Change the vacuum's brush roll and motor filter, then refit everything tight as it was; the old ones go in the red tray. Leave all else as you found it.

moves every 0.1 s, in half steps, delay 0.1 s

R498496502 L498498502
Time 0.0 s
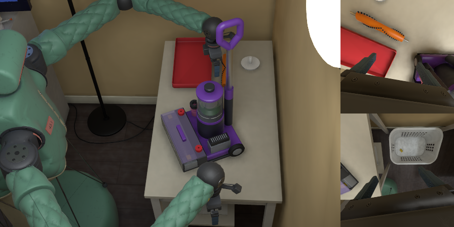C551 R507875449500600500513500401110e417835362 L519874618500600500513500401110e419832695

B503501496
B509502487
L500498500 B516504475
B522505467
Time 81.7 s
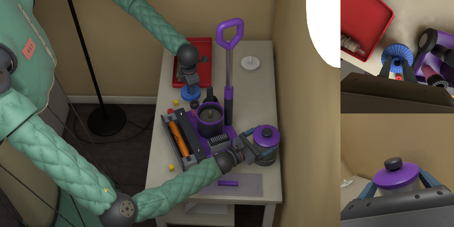C551 R566878524587500550550501413100e433821422 L494896602499600500534500406030e407811690

L511540509
L504530504
L502514500
L500502498
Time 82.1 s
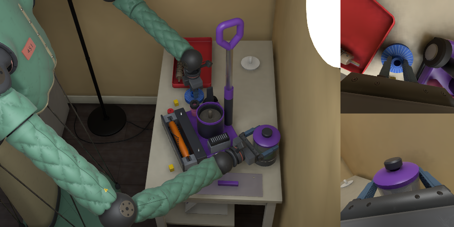C551 R566878524587500550550501413100e433821422 L496903604500600500534500406030e407813688

hold
hold
L498498498500500500520
hold
hold
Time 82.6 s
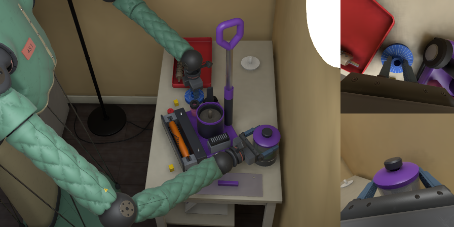C551 R566878524587500550550501413100e433821422 L496903604500600500533500406046e407813688

hold
L500492498
L500476498
L497454494
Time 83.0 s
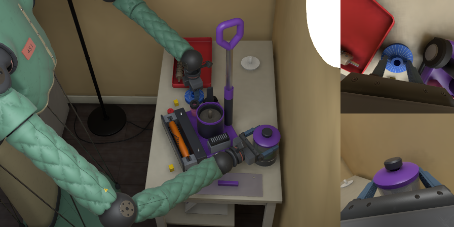C551 R566878524587500550550501413100e433821422 L496902604500600500534500406050e407813688

L496428480e517482504
L494410464500500500486e526480499
L491404443
L488408429
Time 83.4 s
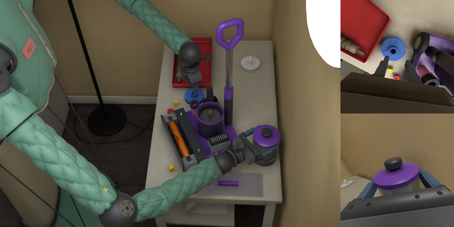C551 R566878524587500550550501413100e433821422 L495884597500600500533499406036e411809689

L489408421
L493412418
L502424413
L520434407e571508431
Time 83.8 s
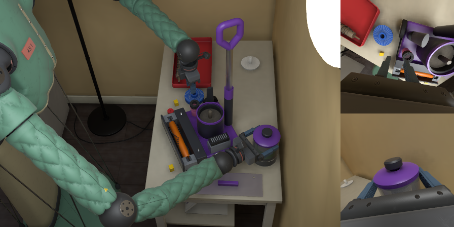C551 R566878524587500550550501413100e433821422 L494866579500600500533499406036e420810681

L542456407
L560476409
L567492414
L562508424
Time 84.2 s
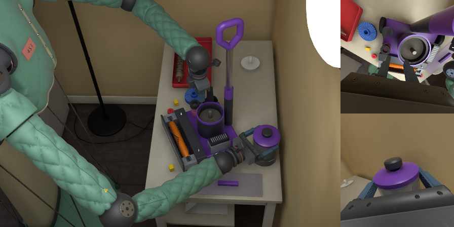C551 R566878524587500550550501413100e433821422 L506860559500600500533500406036e435812663

L539536453
L516556480
L500556500e496514486
L496544502
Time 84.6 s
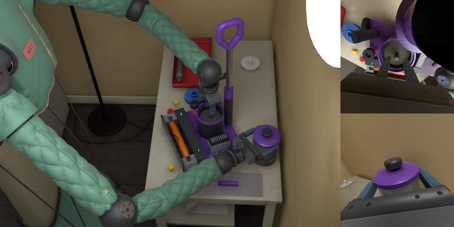C551 R566878524587500550550501413100e433821422 L511869552500600500534500406036e438815655

L498536502
L498530500500500500464
L498514500
hold
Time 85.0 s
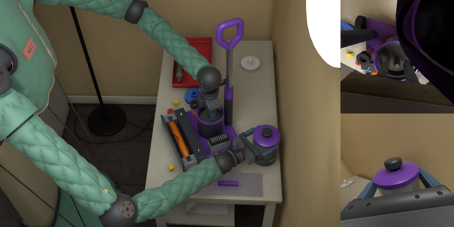C551 R566878524587499550550501413100e433821422 L511877552500600500533500406034e436818654

hold
hold
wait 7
L498480500
L498462502
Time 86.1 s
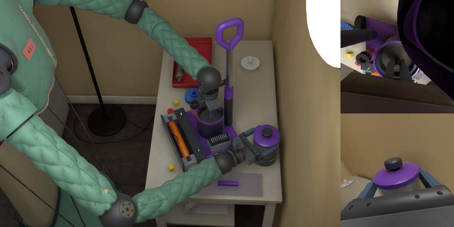C551 R566878524587500550550501413100e433821422 L511876553500600500533500406014e436817654

L498442500
L498430500
L494406503e523470505
L483400508e520468514
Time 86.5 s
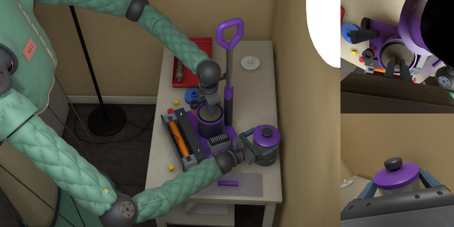C551 R566878524587499550550501413100e433821422 L511864553500600499533499406014e439813657

L449436526e490484535
L413474546e458498559
L401490568e440498577
L413496580e437490582
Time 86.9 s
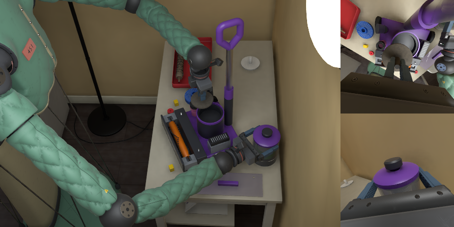C551 R566878524587499550550501413100e433821422 L501852558500600500534500406014e434811665

L447502599
L483500613
L510500620
L526500618
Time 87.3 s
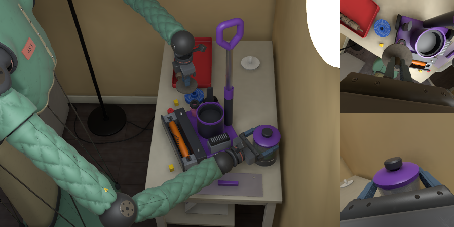C551 R566878524587499550550501413100e433821422 L490851583500600499533499406014e417803689

L531500615
L531498615e470454552
L532496617
L529498613
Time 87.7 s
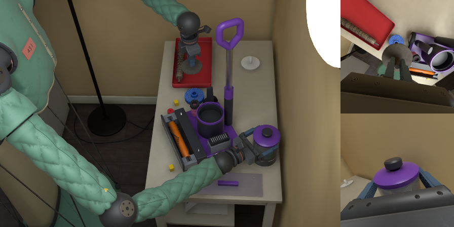C551 R566878524587499550550501413100e433821422 L497852609500600499533500406014e408793702

L528516605
L527538598
L515572559
L505602522
